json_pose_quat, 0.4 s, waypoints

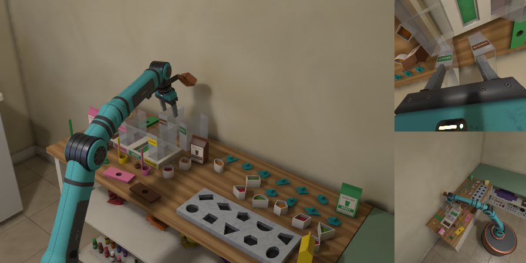R 795 491 199, 22 5 -97, -22 98 0, 73. Base. Camera 2 -1083 1103, 45 74 -50, 86 -51 2
{"arm": {"position": [0.795, 0.491, 0.199], "rotation": [0.115, -0.109, 0.987, 0.014], "gripper": 0.073}, "base": [0.000, 0.000, 0.000]}

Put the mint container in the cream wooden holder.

{"arm": {"position": [0.876, 0.443, 0.187], "rotation": [0.174, -0.076, 0.982, 0.015]}}
